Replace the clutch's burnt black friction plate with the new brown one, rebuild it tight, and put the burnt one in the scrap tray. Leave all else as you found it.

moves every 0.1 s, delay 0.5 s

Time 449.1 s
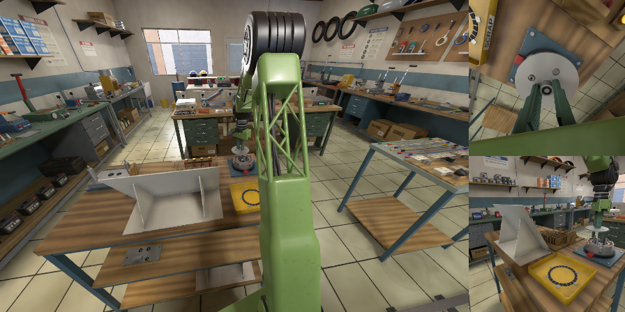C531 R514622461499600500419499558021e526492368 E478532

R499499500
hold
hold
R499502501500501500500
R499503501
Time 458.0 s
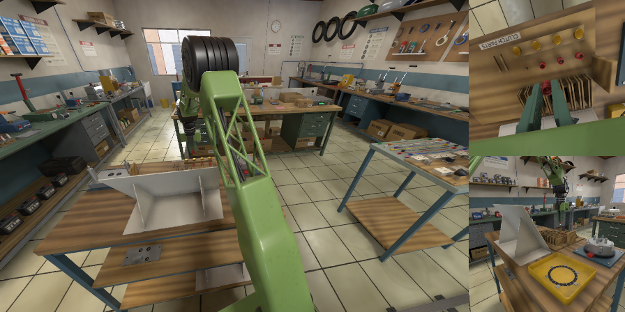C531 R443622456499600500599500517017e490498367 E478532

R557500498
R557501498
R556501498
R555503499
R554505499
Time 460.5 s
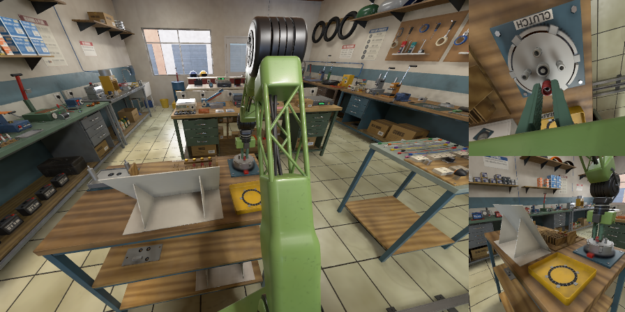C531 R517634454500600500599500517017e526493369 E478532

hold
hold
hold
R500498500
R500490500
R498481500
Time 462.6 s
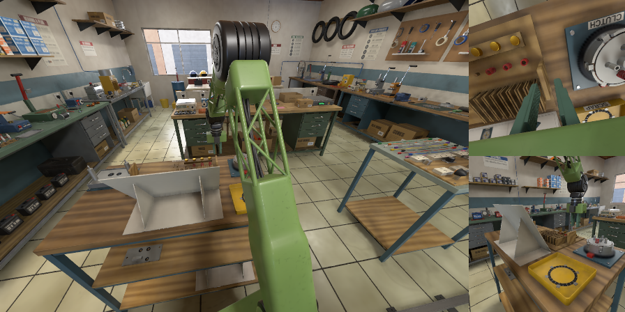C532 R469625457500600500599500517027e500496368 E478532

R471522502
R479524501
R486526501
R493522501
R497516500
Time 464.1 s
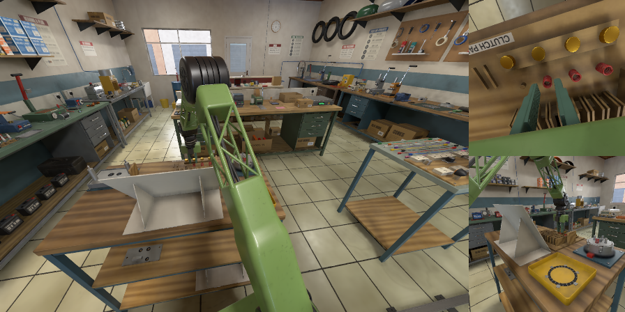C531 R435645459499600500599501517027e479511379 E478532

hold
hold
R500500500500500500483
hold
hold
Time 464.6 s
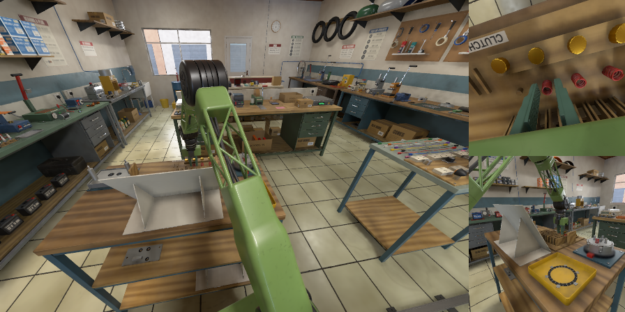C532 R435650459499600500599501517027e478513380 E478532

hold
R500498500
R500489500
R501478500
R504469500
R508466501
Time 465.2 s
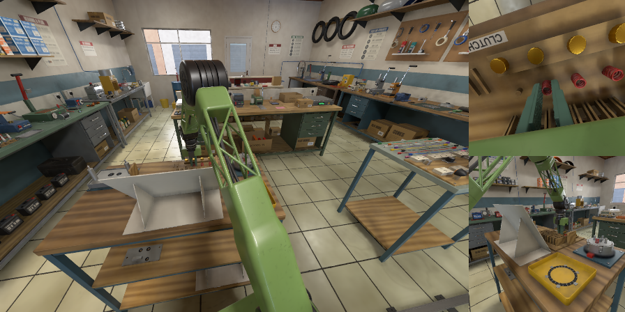C531 R435650459499600500599501517017e478513380 E478532

R514467501500500500504
R519470502
R525474503
R530478504
R537481505
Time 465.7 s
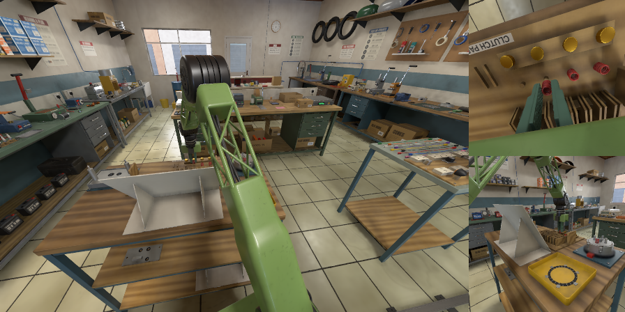C532 R436640459499600500599501517017e482508375 E478532

R543485505
R548489505
R551493506
R554496506
R555499506
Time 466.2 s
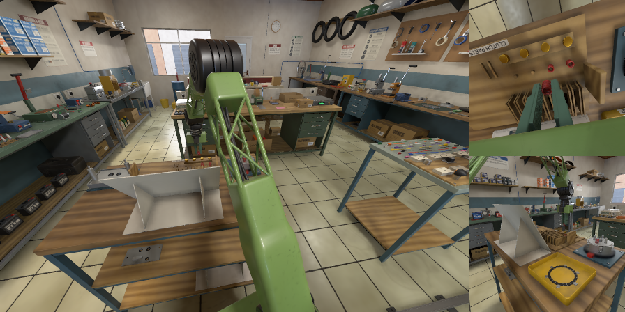C531 R449625460499600500599501517017e492500371 E478532

R555500506
R555501507
R555501507
R553502506
R546503505
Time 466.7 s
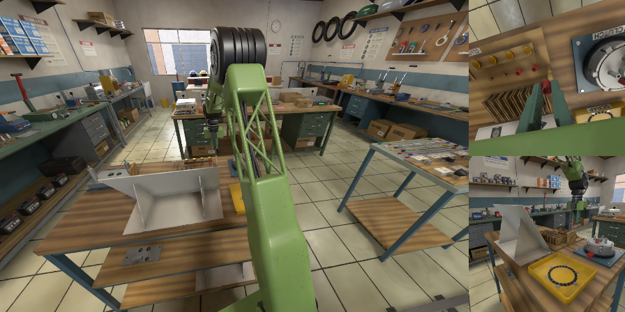C532 R476621463499600500599501517017e508496370 E478532

R538504504
R524506503
R513508502
R505505501
hold
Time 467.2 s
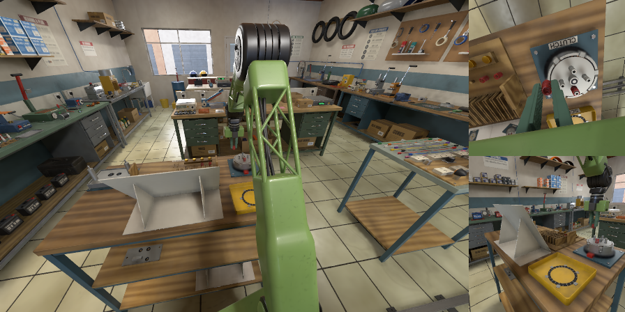C532 R506622467499600500599501517017e522495372 E478532

hold
hold
R499507500
R499513500
R499515501
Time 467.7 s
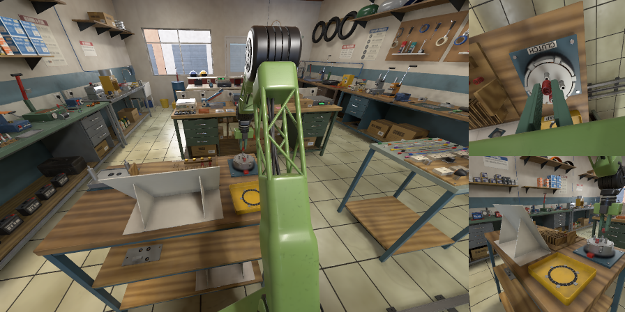C531 R515624468499600500599501517017e526496373 E478532

R499513500
R500513500
R500513500
R500511500
R500509500
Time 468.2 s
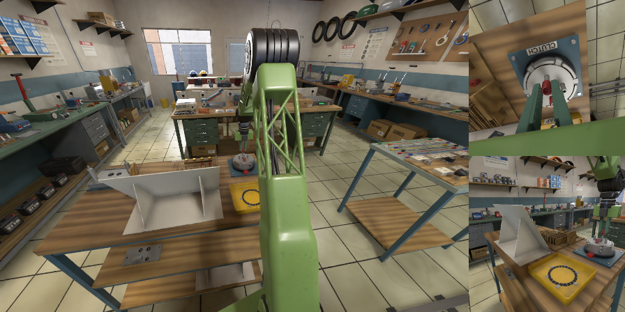C532 R515629468499600500599501517017e525497375 E478532

R500506500
hold
hold
R500501500500500500510
hold
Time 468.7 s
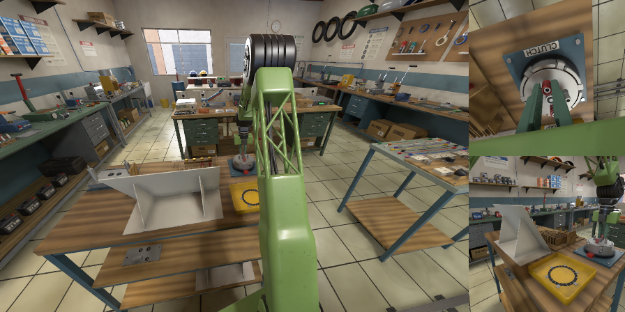C531 R515635468499600500599501517017e525499378 E478532

hold
hold
R500494500
R500485500
R495480499
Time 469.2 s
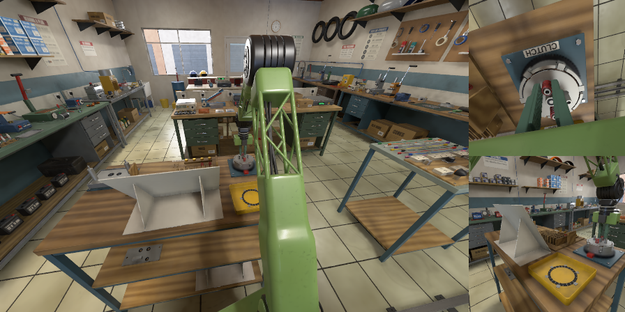C531 R515635468500600501599500517027e525500379 E478532

R486482498
R472486497
R458489496
R448494494
R445497494
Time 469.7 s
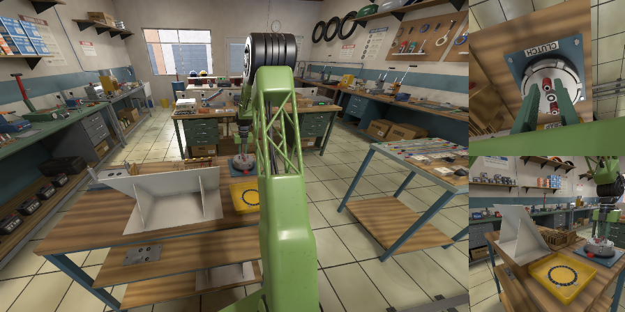C531 R514630468499600501599500517027e524498376 E478532

R445498494
R444500494
R446503494
R448505494
R453509495
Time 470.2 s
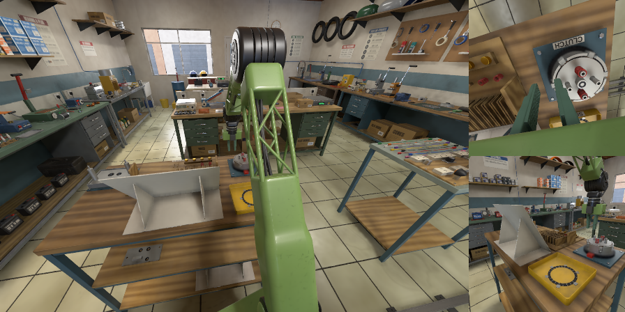C531 R491625466500600501599500517027e513496372 E478532

R459513495
R466517496
R472519497
R479524498
R485528499
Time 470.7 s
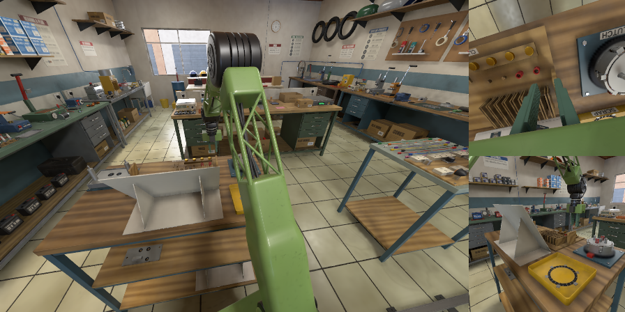C531 R463627462500600501599500517027e498500372 E478532

R491525499
R495520500
R498512499
hold
hold
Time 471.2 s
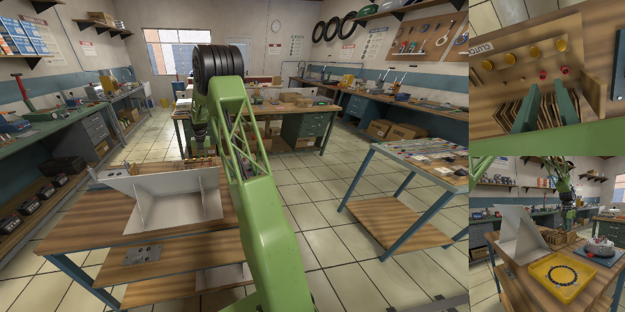C531 R449639461500600500599500517027e488506377 E478532

hold
R501507501
R501513501
R500514501
R500510500
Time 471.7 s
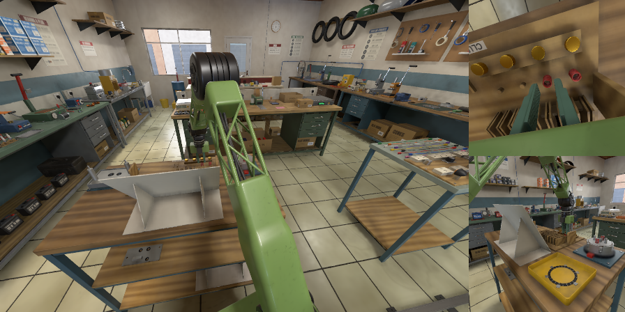C531 R448645460499600501599500517027e486509379 E478532

hold
hold
hold
hold
R500501500500500500483
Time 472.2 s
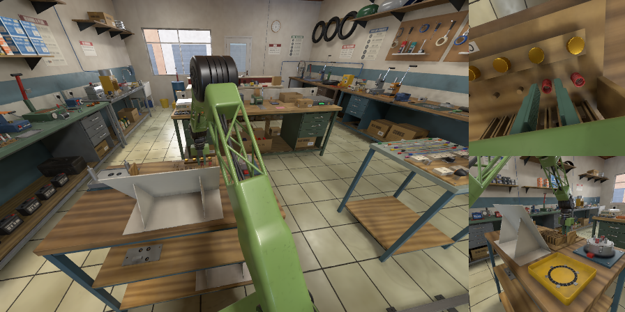C531 R448650461499600500599500517027e485511381 E478532

hold
R500500500
hold
R500498500
R500489500500502500500
R501477500500506500500
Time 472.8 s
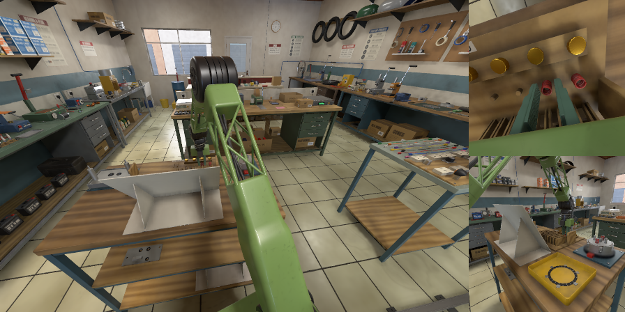C531 R448650461499600501599500517023e485511382 E478532

R503466500500513500504
R506463500499520500500
R511463500499522500500
R516467500500521500500
R521471500500521500500
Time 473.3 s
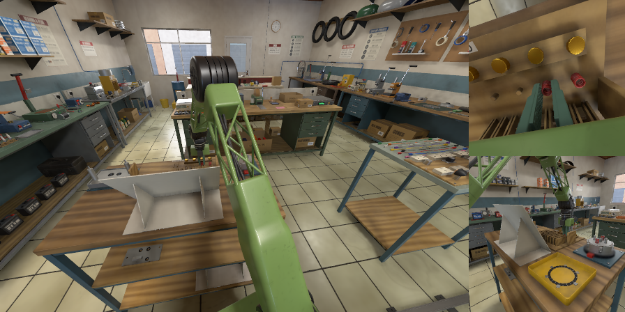C532 R448647461499600501599500514017e487509379 E478532

R525474499500521500500
R529480500500521500500
R534484499500521500500
R539489499500523500500
R543492499500525499500
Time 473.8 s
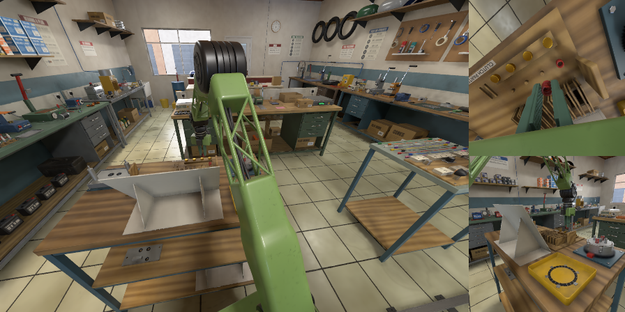C532 R454628461499600500598501478017e494500372 E478532

R548497500499527499500
R553500499499530500500
R556501498500531500500
R554503499500531499500
R547507499500527499500
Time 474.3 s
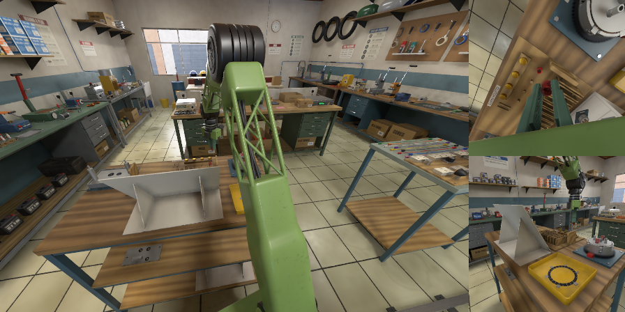C531 R472619460499600501580501440017e505494367 E478532

R538509499500522500500
R523511499500515500500
R511512501500508499500
R503508500500503499500
hold
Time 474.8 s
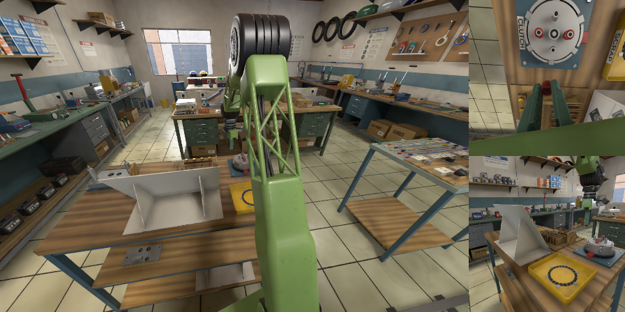C532 R500620460500600500536500407017e519491366 E478532

hold
hold
R500506500
R499512501
R499515501
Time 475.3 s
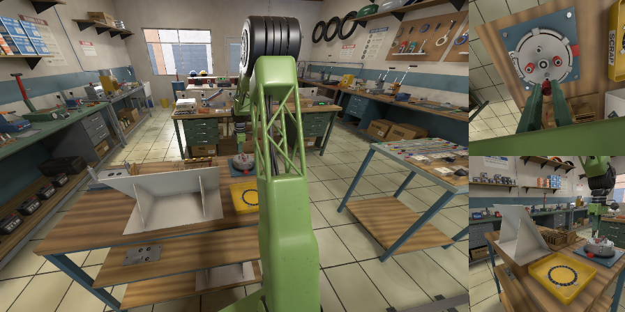C532 R509624460500600500517500401017e522492368 E478532

R500514500
R500513500
R500512500
R500511500
R500510500
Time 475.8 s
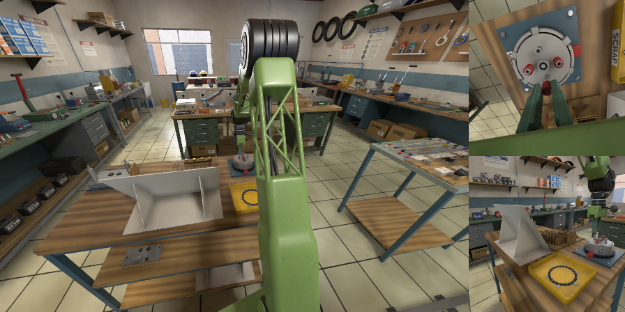C532 R509629460500600500517500401017e522494370 E478532

R500510500
hold
hold
hold
R500500500500501500510
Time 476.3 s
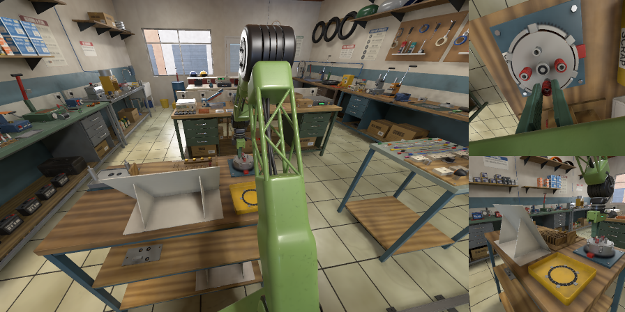C531 R509634460500600500517500401018e521496373 E478532

hold
R500500500500500500500
hold
R500498500
R500490500
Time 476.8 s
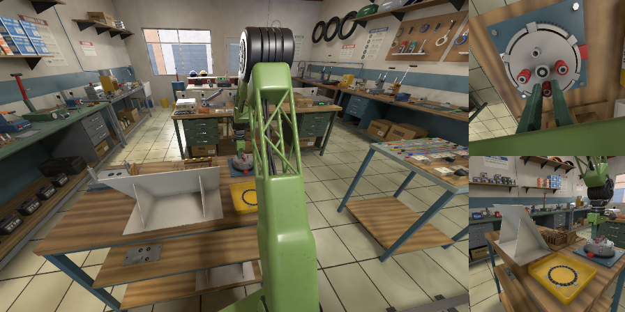C531 R509635460500600500516500401018e521496374 E478532

R499481500500499500500
R495476500500492500500
R488476501500485500500
R478480502500480500500
R468486502500477500500
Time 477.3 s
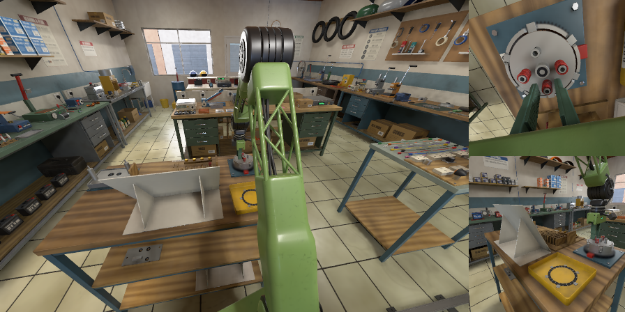C532 R509634460500600500516500401027e522495372 E478532

R459493503500473500500
R452497503500470500500
R448500503500468500500
R448500503500467500500
R452500503500469501500
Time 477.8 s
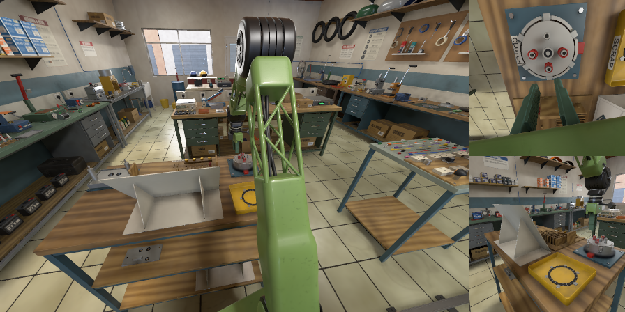C532 R500623461500600501544500410027e518493368 E478532

R457502503500472501500
R467507502500477500500
R478514501500481500500
R486527501500479501500
R491538501500475501500
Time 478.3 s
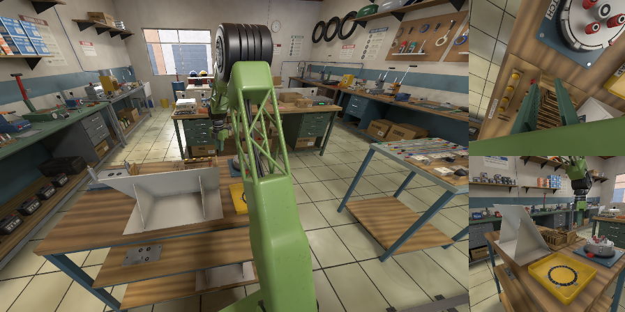C531 R473622462500600501586500450027e504496369 E478532

R495539501500475500500
R498533500500479500500
R499524500500485500500
R500516500500491500500
R500508500500496500500
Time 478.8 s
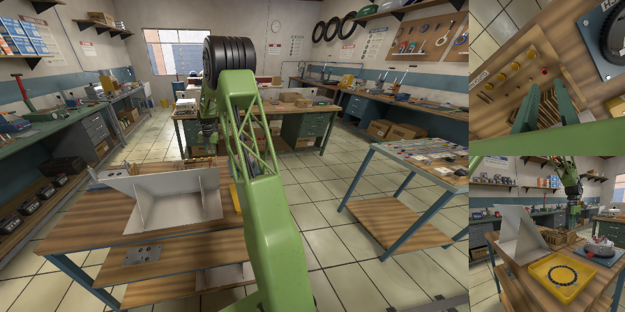C532 R461633463499600500600501491027e496502375 E478532

hold
hold
R500507500
R500513499
R499514500
